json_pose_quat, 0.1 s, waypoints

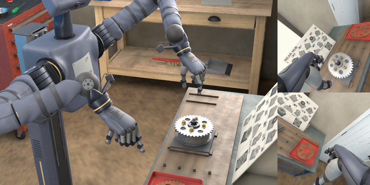R 459 -323 1102, 0 0 -100, 100 0 0, 70, tips 15 -13 123, 16 101 125, 6 44 74, -10 40 65, -22 39 59. L 516 138 1077, 0 0 -100, -92 38 0, 40, tips 15 -9 125, 15 -85 126, 6 -43 74, -10 -40 66, -21 -39 59. Base. Camera 939 -1208 1826, -38 79 -48, 91 42 -4
{"right": {"position": [0.459, -0.323, 1.102], "rotation": [0.001, 0.707, 0.707, 0.002], "gripper": 0.070, "thumb": [0.015, -0.013, 0.123], "index": [0.016, 0.101, 0.125], "middle": [0.006, 0.044, 0.074], "ring": [-0.010, 0.040, 0.065], "little": [-0.022, 0.039, 0.059]}, "left": {"position": [0.516, 0.138, 1.077], "rotation": [0.000, 0.555, -0.832, 0.002], "gripper": 0.040, "thumb": [0.015, -0.009, 0.125], "index": [0.015, -0.085, 0.126], "middle": [0.006, -0.043, 0.074], "ring": [-0.010, -0.040, 0.066], "little": [-0.021, -0.039, 0.059]}, "base": [0.000, 0.000, 0.000]}

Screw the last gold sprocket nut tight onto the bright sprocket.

{"right": {"position": [0.460, -0.323, 1.102], "rotation": [0.001, 0.708, 0.707, 0.001], "gripper": 0.069, "thumb": [0.015, -0.012, 0.123], "index": [0.016, 0.105, 0.124], "middle": [0.006, 0.044, 0.073], "ring": [-0.010, 0.040, 0.066], "little": [-0.021, 0.038, 0.058]}, "left": {"position": [0.451, 0.190, 1.099], "rotation": [-0.001, 0.693, -0.721, 0.000]}, "base": [0.000, 0.000, -0.001]}
